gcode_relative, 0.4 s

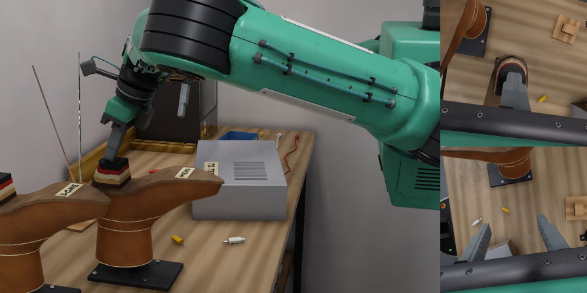R 598 -82 1087, 1 47 -88, 100 -3 0, 69. L 636 128 1055, 40 -2 -92, -1 -100 2, 0. Base. Camera 223 1058 1391, 20 -93 -31, -98 -21 0

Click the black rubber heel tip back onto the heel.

T1 G91 G1 X-0.2 Y-1.7 Z0.0 A0.2 B0.0 C0.0 S69.3
T2 G91 G1 X-0.5 Y-0.5 Z-8.0 A0.0 B0.0 C0.0 S18.9
M100 (base) 0.1 -0.2 -0.1
